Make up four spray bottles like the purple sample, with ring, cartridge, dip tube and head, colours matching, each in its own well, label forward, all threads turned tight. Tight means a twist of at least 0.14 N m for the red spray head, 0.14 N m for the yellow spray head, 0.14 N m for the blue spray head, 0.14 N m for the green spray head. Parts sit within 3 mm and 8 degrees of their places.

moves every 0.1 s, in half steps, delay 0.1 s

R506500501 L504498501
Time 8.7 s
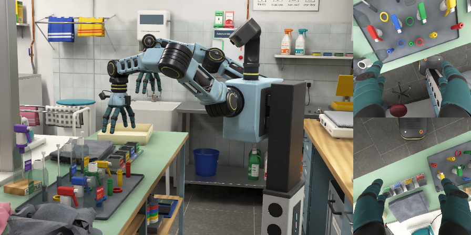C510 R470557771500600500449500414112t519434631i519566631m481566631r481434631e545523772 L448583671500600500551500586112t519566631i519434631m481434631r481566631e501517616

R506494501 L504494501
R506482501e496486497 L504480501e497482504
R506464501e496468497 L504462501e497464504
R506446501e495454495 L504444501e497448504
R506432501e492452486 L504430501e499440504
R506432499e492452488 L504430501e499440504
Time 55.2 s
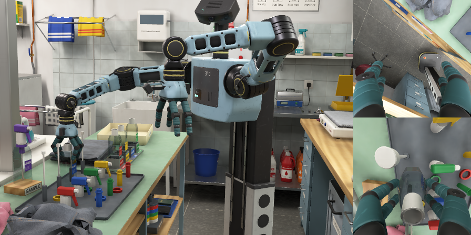C510 R392618700500600500597500477050t519468631i519534631m481534631r481467631e446543751 L499562566500600500457500590112t519566631i519434631m481434631r481566631e574497579

R524390515
R548396527
R576416549
R598436565
R612450579500498498500
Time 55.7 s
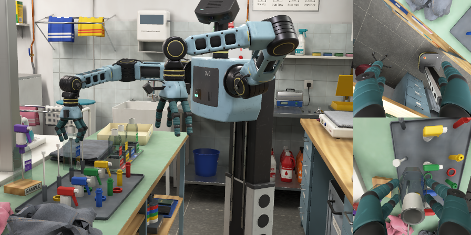C510 R398600704499600500597501477050t519468631i519534631m481534631r481467631e448534761 L499562566500600500457500590112t519566631i519434631m481434631r481566631e574497579

R618456589
R616458597500496498500
R612460600
R607460605
R600460610501498496500
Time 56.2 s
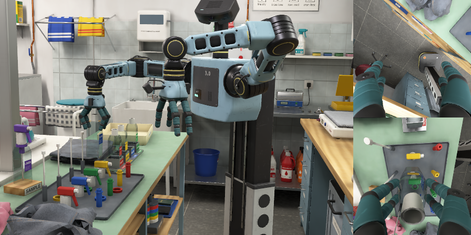C510 R419591720498600500598501478050t519468631i519534631m481534631r481467631e461533785 L499562566500600500457500590112t519566631i519434631m481434631r481566631e574497579

R592458617
R585458621501496496500
R577458626e625532564
R568458630503496496500e624542553
R559458635e621540540
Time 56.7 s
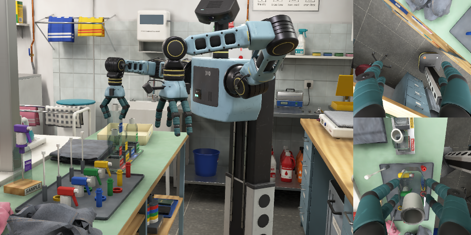C510 R437583743499600499598501480050t519468631i519534631m481534631r481467631e485536803 L499562566500600500457500590112t519566631i519434631m481434631r481566631e574497579

R550458637e617524530
R539460641503498496500e612500523
R531458644502498498500e603478515
R520460646502496498500e588460508
R511462648e575444502 Le498496502
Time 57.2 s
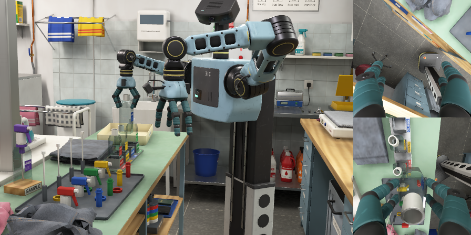C510 R446575770500600499598500481050t519468631i519534631m481534631r481467631e508540810 L499562566500600500457500590112t519566631i519434631m481434631r481566631e574497579

R501470651e562430497
R495480652502498498500e544428494
R484488652
R478500651504498501500
R472520643
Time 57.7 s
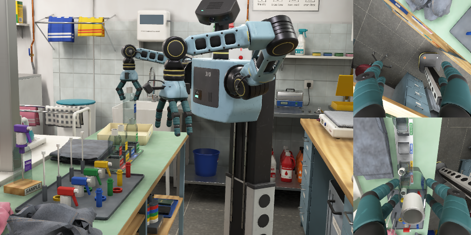C510 R445570799501600498599498483050t519468631i519534631m481534631r481467631e519529809 L499562566500600500457500590112t519566631i519434631m481434631r481566631e573497579

R472542631504498503500
R478570600
R486596567
R494618535504498501500e489516502
R499626516e491520502
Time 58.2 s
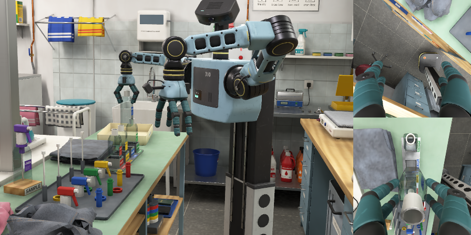C510 R440579822501600499599499484050t519468631i519534631m481534631r481467631e515528809 L499562566500600500457500590112t519566631i519434631m481434631r481566631e574497579

R503614505e491520502
R504592501
R504560501
R504534501
hold
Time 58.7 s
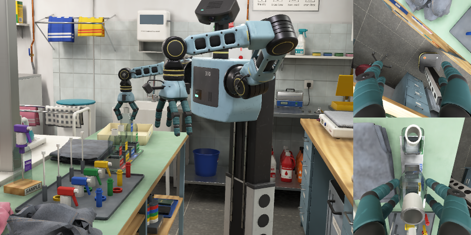C510 R439600824501600500599499485050t519468631i519534631m481534631r481467631e513531810 L499562566500600500457500590112t519566631i519434631m481434631r481566631e573497579

hold
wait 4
R502498498
R503498496
hold
hold
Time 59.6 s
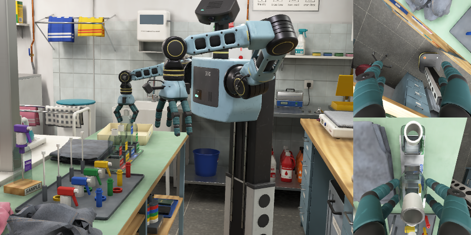C510 R440602824501600500599499485050t519468631i519534631m481534631r481467631e513531810 L499562566500600500457500590112t519566631i519434631m481434631r481566631e573497579

hold
hold
R502508498
R502516498
R502524498
R502528500
